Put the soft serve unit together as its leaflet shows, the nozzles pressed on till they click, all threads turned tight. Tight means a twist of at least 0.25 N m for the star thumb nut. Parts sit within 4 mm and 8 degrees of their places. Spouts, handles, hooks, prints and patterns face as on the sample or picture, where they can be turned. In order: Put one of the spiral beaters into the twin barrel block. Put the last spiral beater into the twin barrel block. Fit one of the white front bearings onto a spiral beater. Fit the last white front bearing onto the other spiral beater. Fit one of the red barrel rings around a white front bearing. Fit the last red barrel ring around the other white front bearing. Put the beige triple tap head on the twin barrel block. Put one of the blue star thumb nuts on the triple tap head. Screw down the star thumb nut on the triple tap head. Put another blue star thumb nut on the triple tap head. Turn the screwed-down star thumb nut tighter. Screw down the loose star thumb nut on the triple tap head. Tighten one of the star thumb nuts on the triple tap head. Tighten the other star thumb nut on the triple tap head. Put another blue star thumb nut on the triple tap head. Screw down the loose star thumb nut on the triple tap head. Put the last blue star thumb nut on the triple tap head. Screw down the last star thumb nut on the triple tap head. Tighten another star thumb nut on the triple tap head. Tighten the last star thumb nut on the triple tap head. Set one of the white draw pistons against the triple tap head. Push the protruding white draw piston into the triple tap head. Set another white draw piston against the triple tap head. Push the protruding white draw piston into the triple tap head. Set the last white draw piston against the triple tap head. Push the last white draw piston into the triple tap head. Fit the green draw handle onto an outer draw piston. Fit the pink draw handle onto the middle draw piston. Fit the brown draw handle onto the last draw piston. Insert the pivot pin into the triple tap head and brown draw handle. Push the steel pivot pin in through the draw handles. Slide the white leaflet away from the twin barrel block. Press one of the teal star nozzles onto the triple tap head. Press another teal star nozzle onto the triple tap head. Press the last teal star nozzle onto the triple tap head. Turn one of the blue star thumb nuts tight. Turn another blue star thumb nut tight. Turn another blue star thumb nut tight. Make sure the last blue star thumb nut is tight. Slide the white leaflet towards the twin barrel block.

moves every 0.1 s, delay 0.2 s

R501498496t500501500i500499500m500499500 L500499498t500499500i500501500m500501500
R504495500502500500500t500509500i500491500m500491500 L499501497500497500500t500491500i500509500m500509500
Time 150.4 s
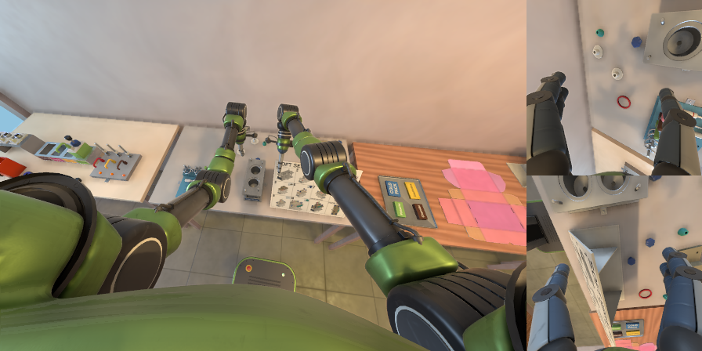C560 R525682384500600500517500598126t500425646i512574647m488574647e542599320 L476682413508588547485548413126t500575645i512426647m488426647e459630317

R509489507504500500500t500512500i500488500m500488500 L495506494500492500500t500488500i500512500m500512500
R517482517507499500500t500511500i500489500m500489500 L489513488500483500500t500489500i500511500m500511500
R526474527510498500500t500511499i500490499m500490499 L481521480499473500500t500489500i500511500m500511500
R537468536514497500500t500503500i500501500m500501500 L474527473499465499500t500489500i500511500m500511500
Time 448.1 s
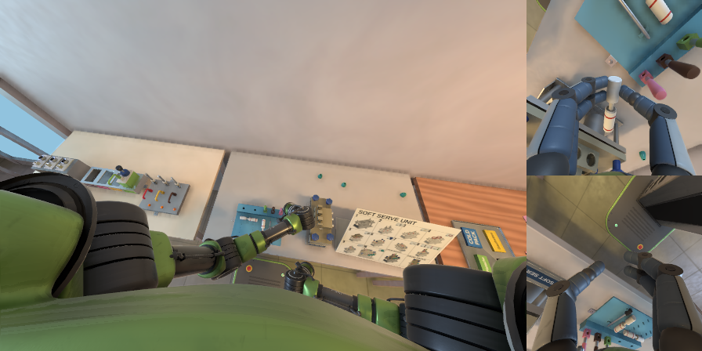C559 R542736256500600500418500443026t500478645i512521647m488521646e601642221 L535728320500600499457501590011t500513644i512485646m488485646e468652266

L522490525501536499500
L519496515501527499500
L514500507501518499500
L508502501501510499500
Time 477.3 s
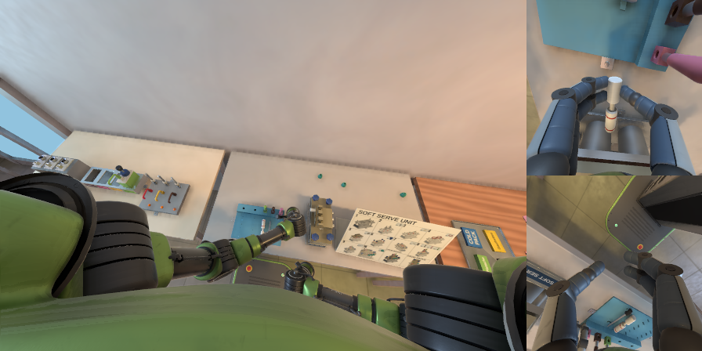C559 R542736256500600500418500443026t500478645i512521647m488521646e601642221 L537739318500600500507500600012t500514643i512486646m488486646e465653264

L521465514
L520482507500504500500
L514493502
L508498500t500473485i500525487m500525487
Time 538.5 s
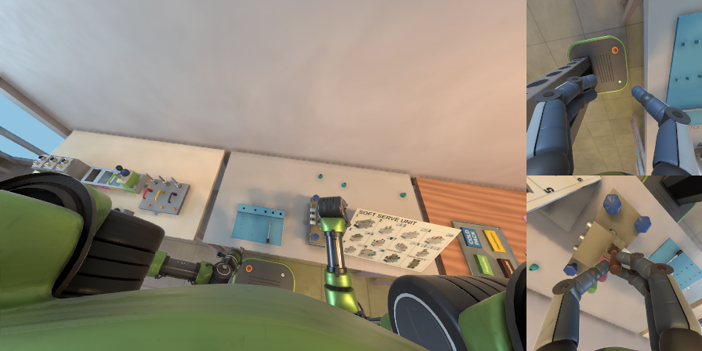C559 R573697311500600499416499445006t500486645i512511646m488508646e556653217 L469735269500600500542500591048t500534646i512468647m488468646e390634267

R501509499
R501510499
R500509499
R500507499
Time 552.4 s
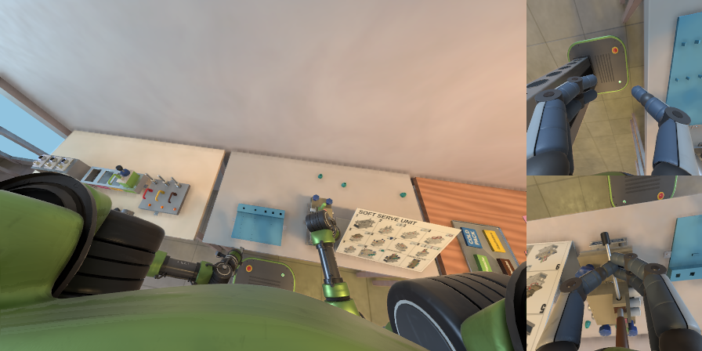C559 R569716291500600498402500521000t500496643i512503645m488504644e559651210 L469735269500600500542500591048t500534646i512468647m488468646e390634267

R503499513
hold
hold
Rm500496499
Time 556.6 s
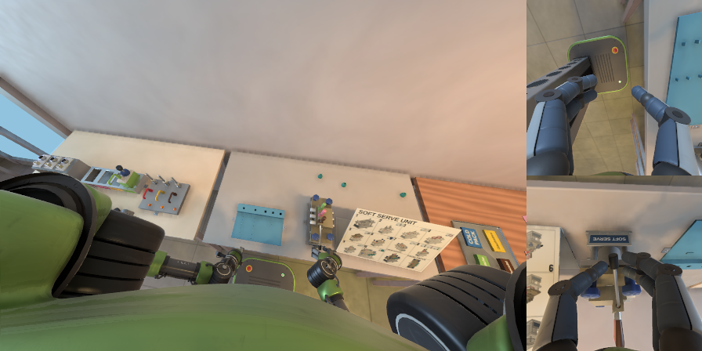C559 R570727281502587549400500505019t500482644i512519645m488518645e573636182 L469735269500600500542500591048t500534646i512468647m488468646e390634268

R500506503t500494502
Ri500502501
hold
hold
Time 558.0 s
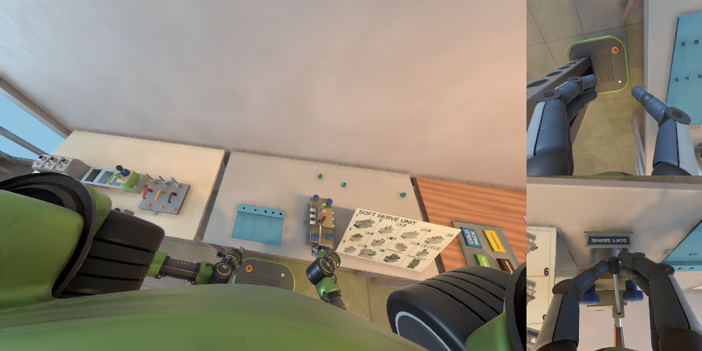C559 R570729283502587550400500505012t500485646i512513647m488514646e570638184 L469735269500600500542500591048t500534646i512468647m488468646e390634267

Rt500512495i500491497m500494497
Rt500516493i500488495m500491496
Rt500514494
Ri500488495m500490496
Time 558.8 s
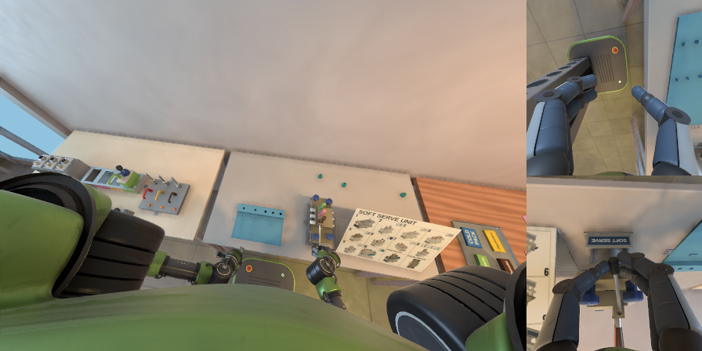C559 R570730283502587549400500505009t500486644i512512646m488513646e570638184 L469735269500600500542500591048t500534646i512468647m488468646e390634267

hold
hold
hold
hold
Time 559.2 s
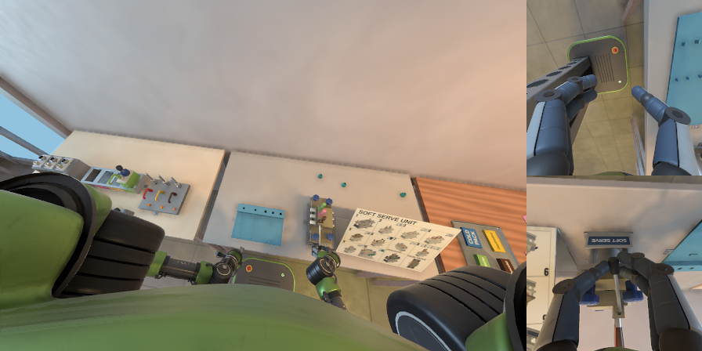C559 R570729283502587549400500505009t500486644i512512646m488513646e570638184 L469735269500600500542500591048t500534646i512468647m488468646e390634267

hold
hold
hold
hold
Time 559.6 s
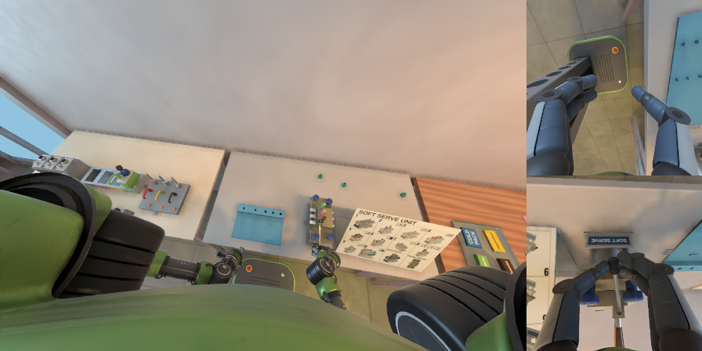C559 R570729283502587549400500505009t500486644i512512646m488513646e570638184 L469735269500600500542500591048t500534646i512468647m488468646e390634267

hold
hold
hold
hold
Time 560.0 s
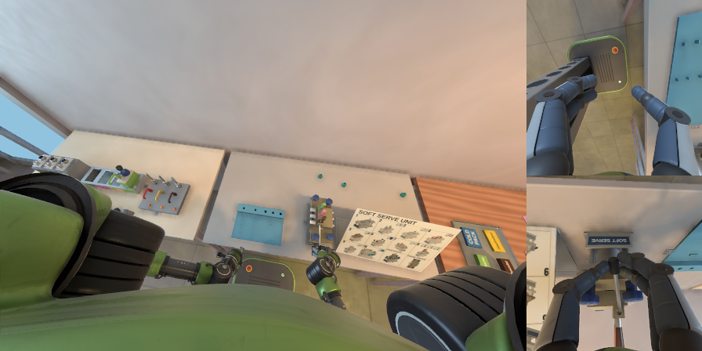C559 R570729283502587549400500505009t500486644i512512646m488513646e570638184 L469735269500600500542500591048t500534646i512468647m488468646e390634267

hold
hold
hold
Rt500512496
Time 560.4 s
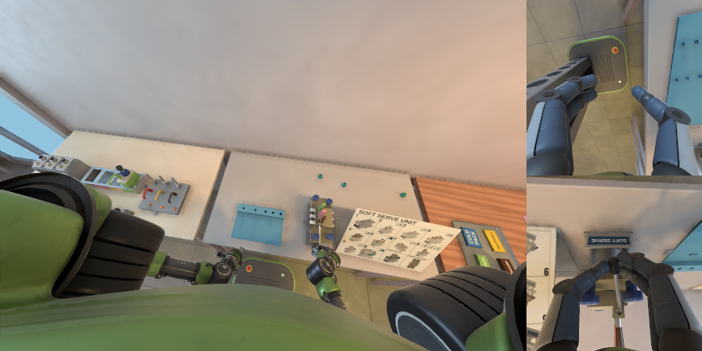C559 R570729283502587549400500505009t500486644i512512646m488513646e570638184 L469735269500600500542500591048t500534646i512468647m488468646e390634267

hold
hold
hold
hold
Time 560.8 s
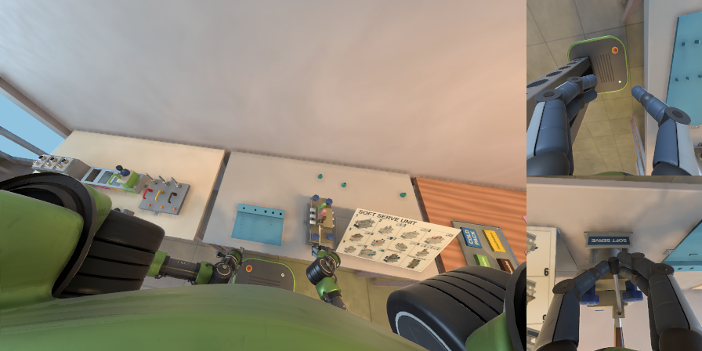C559 R570729283502587549400500505009t500486645i512512646m488513646e570638184 L469735269500600500542500591048t500534646i512468647m488468646e390634267

hold
hold
hold
hold
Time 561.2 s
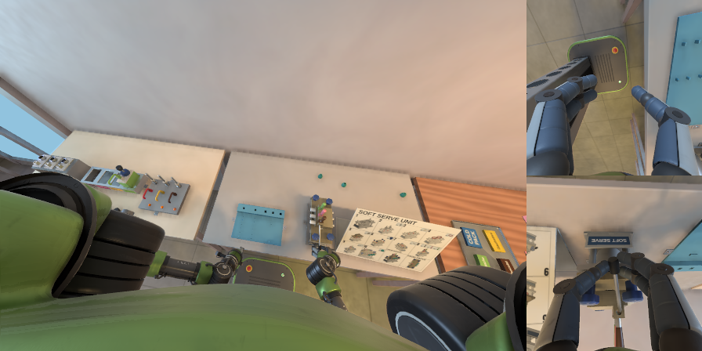C559 R570729283502587549400500505009t500486645i512512646m488513646e570638184 L469735269500600500542500591048t500534646i512468647m488468646e390634267

hold
hold
hold
hold
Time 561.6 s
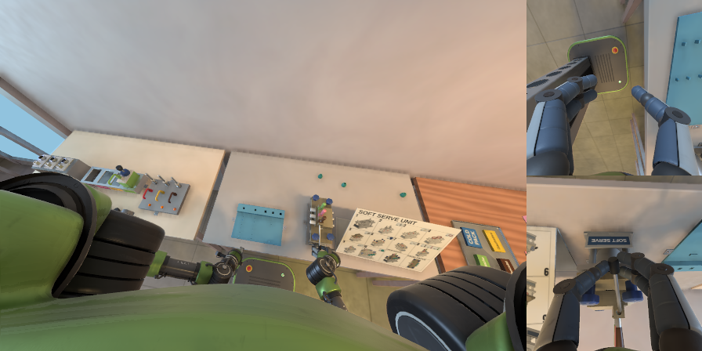C559 R570729283502587549400500505009t500486645i512512646m488513646e570638184 L469735269500600500542500591048t500534646i512468647m488468646e390634267

hold
hold
hold
hold
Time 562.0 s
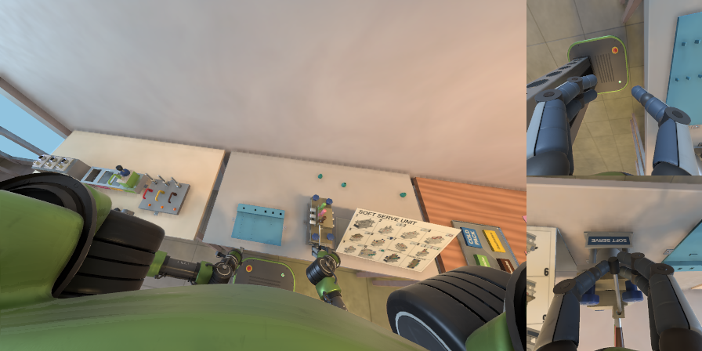C559 R570729283502587549400500505009t500486645i512512646m488513646e570638184 L469735269500600500542500591048t500534646i512468647m488468646e390634267

hold
hold
hold
hold
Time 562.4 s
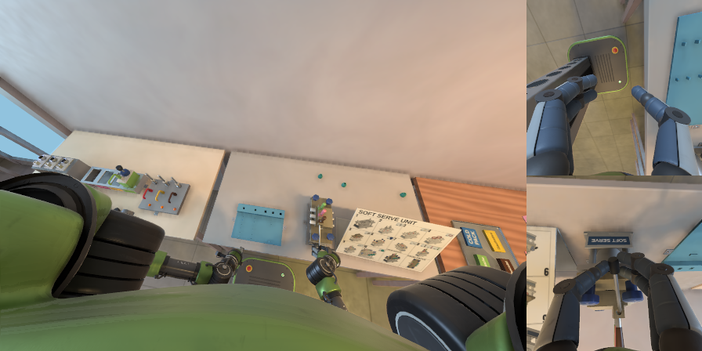C559 R570729283502587549400500505009t500486645i512512646m488513646e570638184 L469735269500600500542500591048t500534646i512468647m488468646e390634267

hold
hold
hold
hold
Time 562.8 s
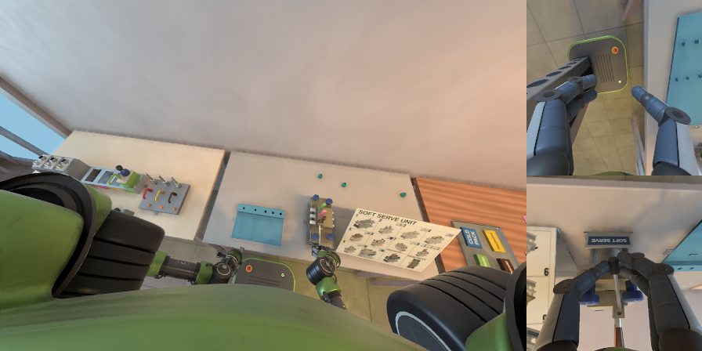C559 R570729283502587549400500505009t500486645i512512646m488513646e570638184 L469735269500600500542500591048t500534646i512468647m488468646e390634267

R500498499498501500500
R499496498495501500500
R499491497491503501500
R498488496486504501500
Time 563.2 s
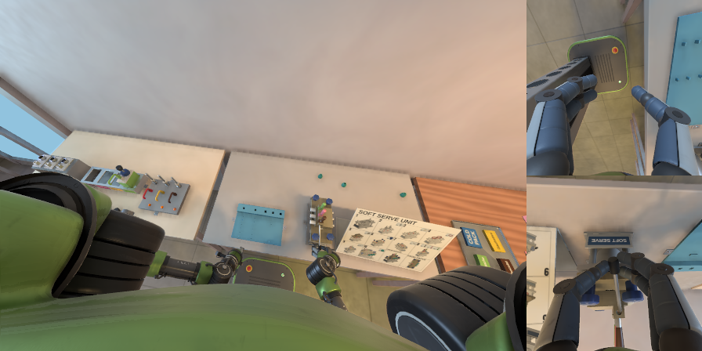C559 R571729283502587549400500505009t500486645i512512646m488513646e570638184 L469735269500600500542500591048t500534646i512468647m488468646e390634267

R497484496483505502500
R496482496480505502500
R495481496479505503500
R495480498479505503500
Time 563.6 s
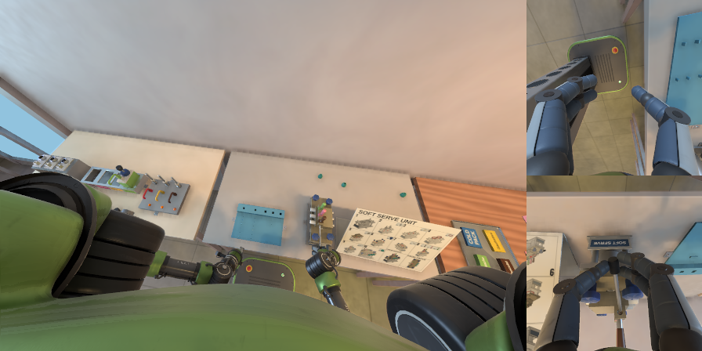C559 R570726282503593538400500509009t500486645i512512646m488513646e569639186 L469735269500600500542500591048t500534646i512468647m488468646e390634268

R495480499479506503500
R495481500481505502500
R496485501485504502500
R497489501489503501500
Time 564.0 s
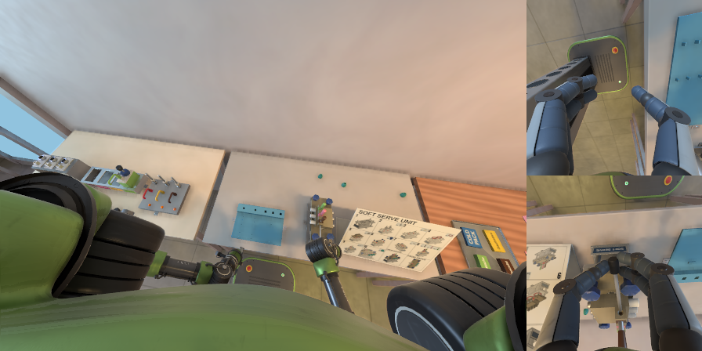C559 R568720280502599516401499515009t500486645i512512646m488513646e565644192 L469735269500600500542500591048t500534646i512468647m488468646e390634267

hold
R499496500496501500500
hold
hold
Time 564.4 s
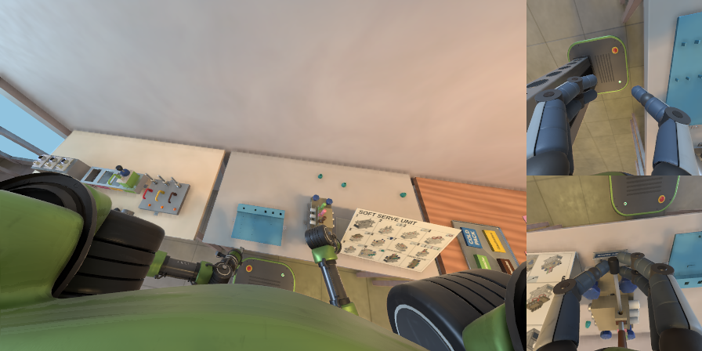C559 R567716280500600501402500519009t500486645i512512646m488513646e563647198 L469735269500600500542500591048t500534646i512468647m488468646e390634267

R501500499
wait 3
R500500500
R500500502501501500500
R501500504
R501500506
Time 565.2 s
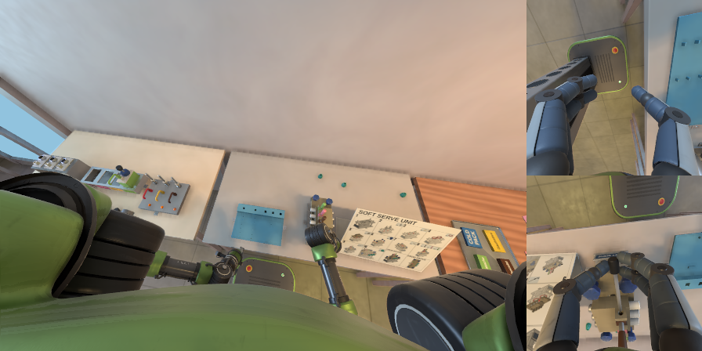C559 R567716280500600500402500519009t500486645i512512646m488513646e562647199 L469735269500600500542500591048t500534646i512468647m488468646e390634267

R502500507
R502499508501500500500
R502499509t500511496i500487495
R502499510
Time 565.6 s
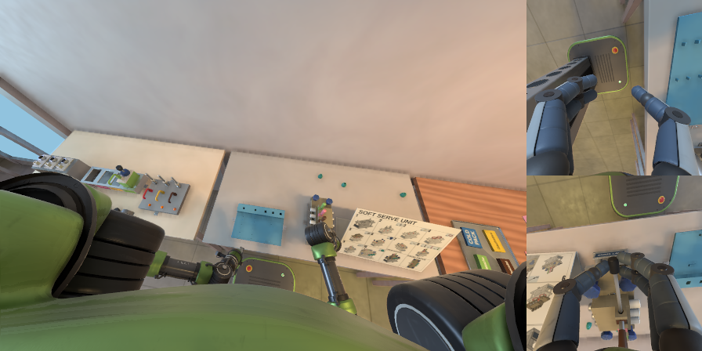C559 R567716281500600500402500520009t500486645i512512646m488513646e562648201 L469735269500600500542500591048t500534646i512468647m488468646e390634268

R502500511
R502500511
R502499510
R501499510
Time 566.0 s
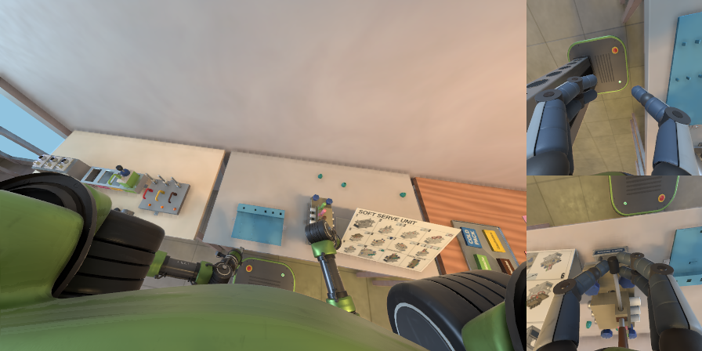C559 R568716284500600501402500520009t500486645i512512646m488512646e561649202 L469735269500600500542500591048t500534646i512468647m488468646e390634268

R501499510
R502499510
R502500510
R502500510
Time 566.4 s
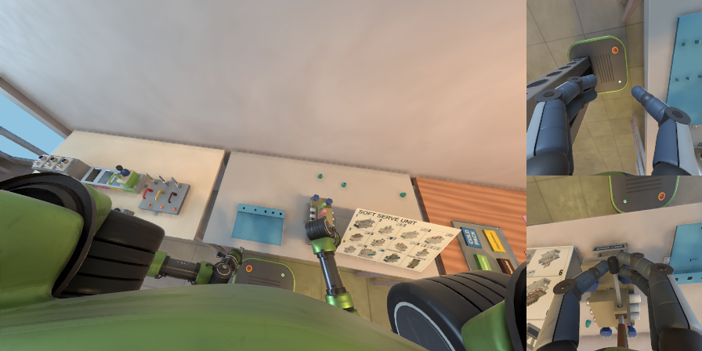C559 R568716286500600501402500520009t500486645i512512646m488512646e561649205 L469735269500600500542500591048t500534646i512468647m488468646e390634268

R502500510
R502499510
R500500500500500500500
hold
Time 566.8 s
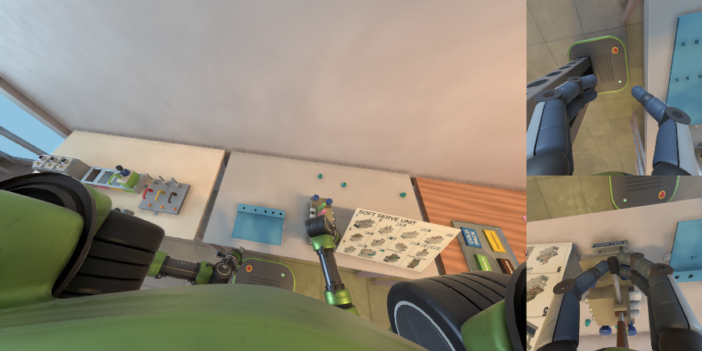C559 R569716288500600500402500520009t500486645i512512646m488512646e560650207 L469735269500600500542500591048t500534646i512468647m488468646e390634268

hold
R500500497
hold
hold
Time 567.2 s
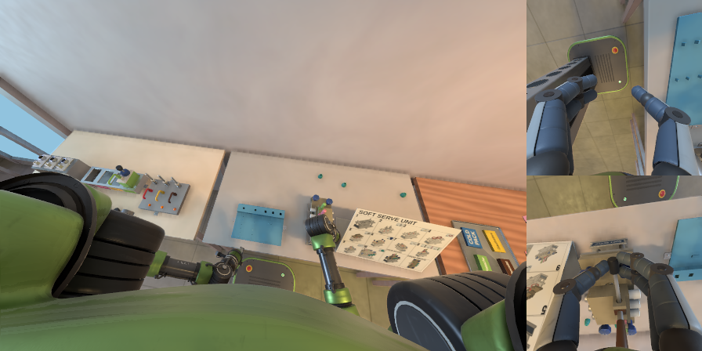C560 R569716289500600501402500520009t500486645i512511646m488512646e560650206 L469735269500600500542500591048t500534646i512468647m488468646e390634267

hold
hold
hold
R500499499t500516493i500485493m500487494
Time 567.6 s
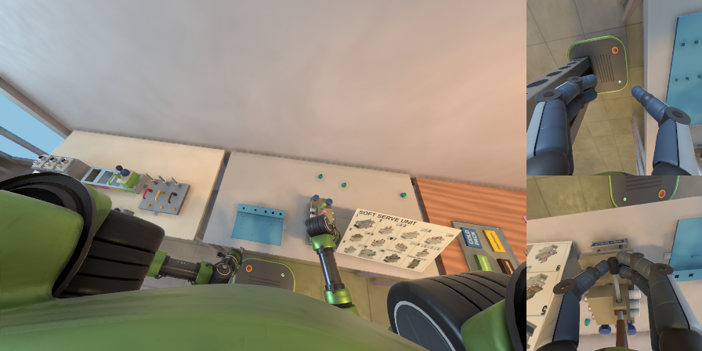C560 R569716288500600501402500520009t500486645i512512646m488512646e560650206 L469735269500600500542500591048t500534646i512468647m488468646e390634267

R501499501t500517492i500484493
R501499504
R501499506m500487494
R502499508501500500500
R502499509
R502499510
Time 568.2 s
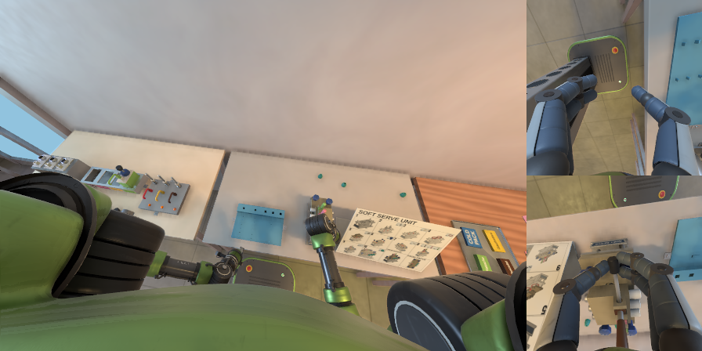C559 R569716289500600500402500520008t500486645i512511646m488512646e560651208 L469735269500600500542500591048t500534646i512468647m488468646e390634268

R502499511
R502499511
R502499510
R502499510
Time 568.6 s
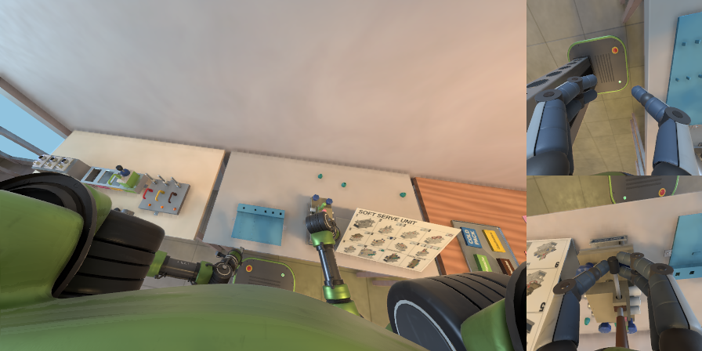C559 R569716292500600501402500520008t500486645i512511646m488512646e559651210 L469735269500600500542500591048t500534646i512468647m488468646e390634268

R502499510
R502499510
R502499510
R502499510
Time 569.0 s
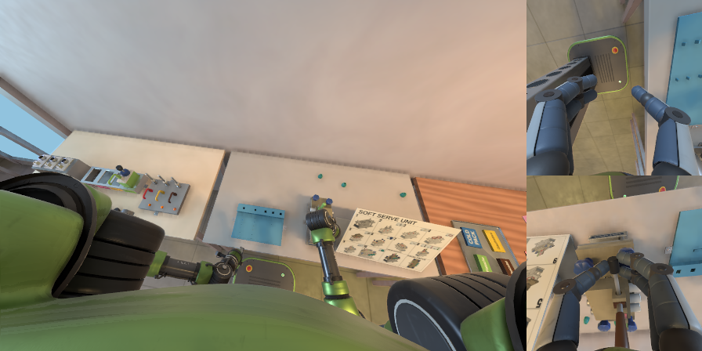C559 R570716294500600500402500520008t500486645i512511646m488512646e559652212 L469735269500600500542500591048t500534646i512468647m488468646e390634268

R502499510
R502499510
hold
hold
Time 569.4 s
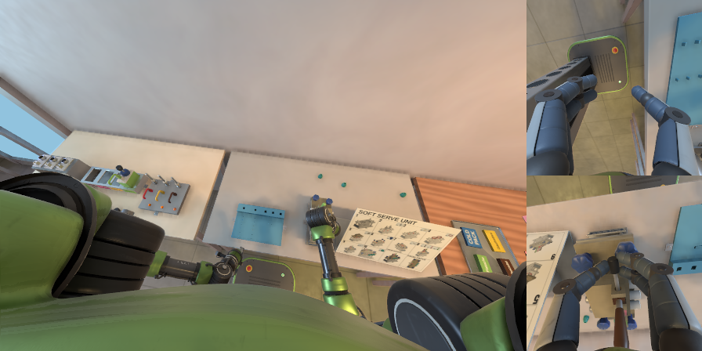C559 R570716296500600500402500520008t500486645i512512646m488512646e558652214 L469735269500600500542500591048t500534646i512468647m488468646e390634268

hold
hold
R500499500
R500499498t500515494i500485494m500488495
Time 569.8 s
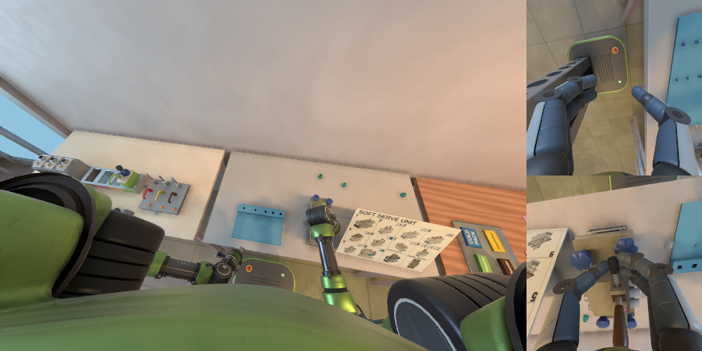C559 R570716298500600500402500520008t500486645i512512646m488512646e558653216 L469735269500600500542500591048t500534646i512468647m488468646e390634267

Rt500505498i500495498m500496498
R500499498t500499500i500501500m500501500
Rt500498500i500502500m500502500
Rt500497500i500503500m500503500
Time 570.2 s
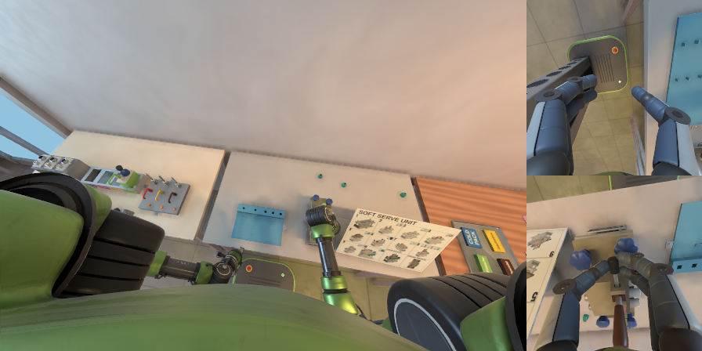C559 R570716297500600501402500520010t500486645i512512647m488513646e558653215 L469735269500600500542500591048t500534646i512468647m488468646e390634267

R500500498t500496500i500504500m500504500
Rt500493500i500508500m500507500
Rt500495500
hold
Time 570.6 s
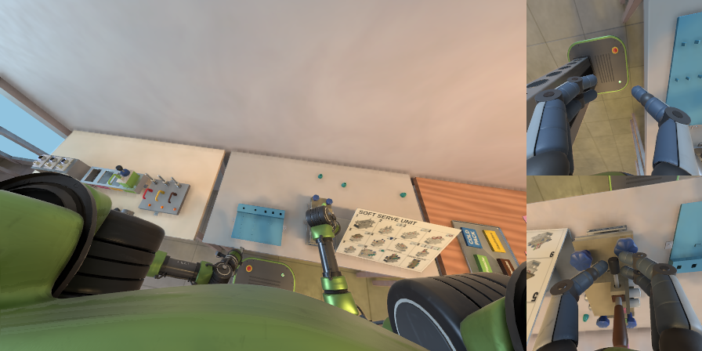C559 R570716297500600501402500520017t500482645i512516647m488516646e558652214 L469735269500600500542500591048t500534646i512468647m488468646e390634267

hold
hold
R500499494
R499499489
R497498484
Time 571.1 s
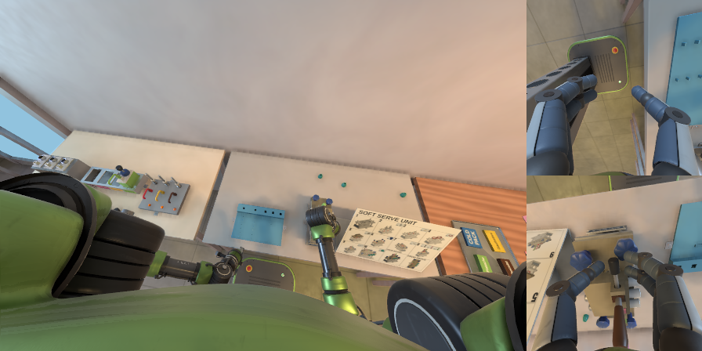C559 R570716297500600501402500520027t500478645i512522647m488521646e558652214 L469735269500600500542500591048t500534646i512468647m488468646e390634267

R495499481
R490498485500499500500
R487499491
R485499497499498500500
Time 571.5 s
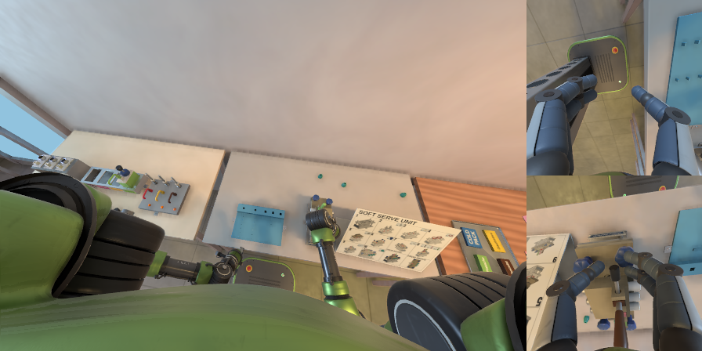C559 R569715293500600501402500520027t500478645i512522647m488521646e559651211 L469735269500600500542500591048t500534646i512468647m488468646e390634267

R486500501499498501500
R490500501
hold
hold
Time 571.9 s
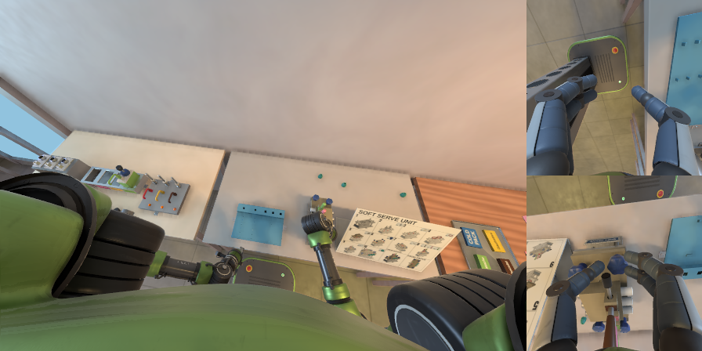C559 R565715291500600500402500518027t500478645i512522647m488521646e561651210 L469735269500600500542500591048t500534646i512468647m488468646e390634267

R500499499500500500500
hold
hold
R501500501
R501501503
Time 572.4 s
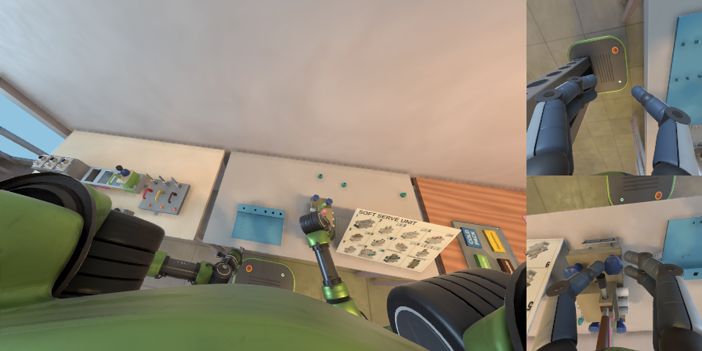C559 R563715291500600500402500518027t500478645i512522647m488521646e562651210 L469735269500600500542500591048t500534646i512468647m488468646e390634267

R501501505
R501501507
R502501507
R502500507
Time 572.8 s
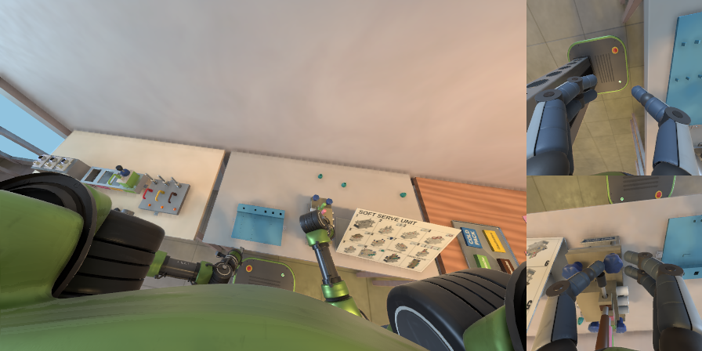C559 R564715293500600500402500518027t500478645i512522647m488521646e561651211 L469735269500600500542500591048t500534646i512468647m488468646e390634267

R502500507
R501500508
R502500510
R502500510t500499500
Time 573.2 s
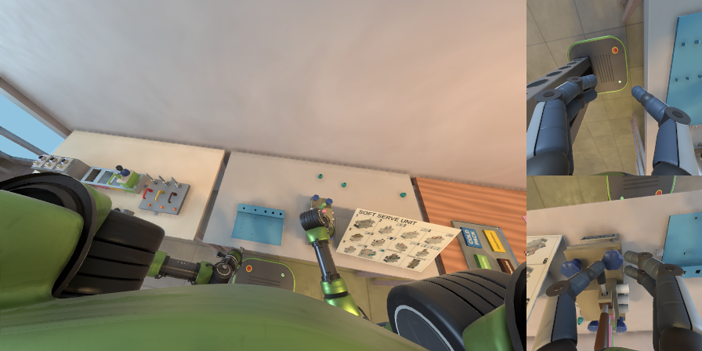C559 R564715295500600500402500518027t500478645i512522647m488521646e561652213 L469735269500600500542500591048t500534646i512468647m488468646e390634267

R502500510
R502500510
R502500510t500499501
R502499510
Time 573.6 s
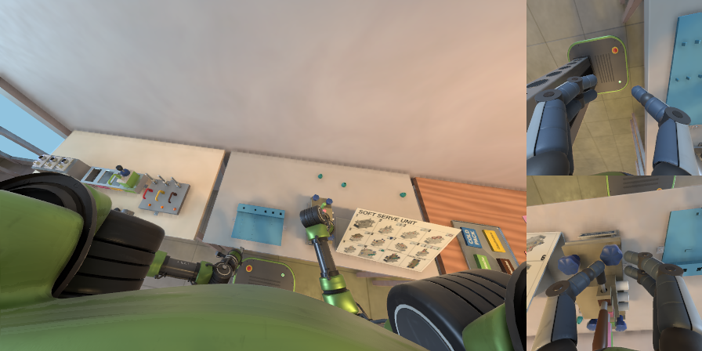C559 R564716297500600500402500518027t500478645i512522647m488521646e560653215 L469735269500600500542500591048t500534646i512468647m488468646e390634268

R502499510
R502500510
R502500510
R502500510
